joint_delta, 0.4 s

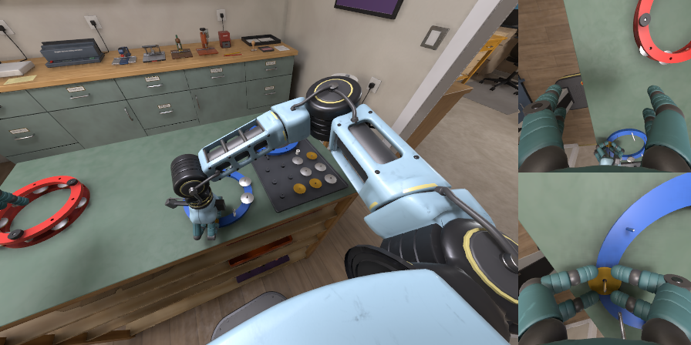R joints 100 18 -109 107 -86 72 -66, 384 -8 8, 0 0 -100, 89 -46 0, 13, tips 19 -15 109, 19 15 108, -19 15 108, -19 -15 108. L joints 125 70 -107 104 -75 102 22, 437 343 199, 0 0 -100, 98 -21 0, 112, tips 19 66 131, 19 -66 131, -19 -66 131, -19 66 131. Torso joints 679. Base. Head -26 49. Camera 123 -33 496, 59 -29 -76, -44 -90 0

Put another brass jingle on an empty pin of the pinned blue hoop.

R499500500499499500499498t500499499i500500499m500500499r500501499 B500500500
